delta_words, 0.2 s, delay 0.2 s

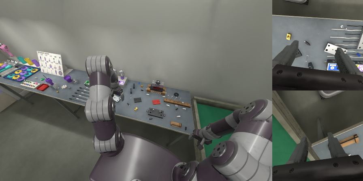R 426 741 159, -1 100 0, -84 -1 54, 50. L -165 655 481, 0 100 0, -92 0 39, 94. Base. Camera 871, 0 76 65, 100 0 0

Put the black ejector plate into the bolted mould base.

R left 1 away 1 L left 1 down 1 away 1 B581562504
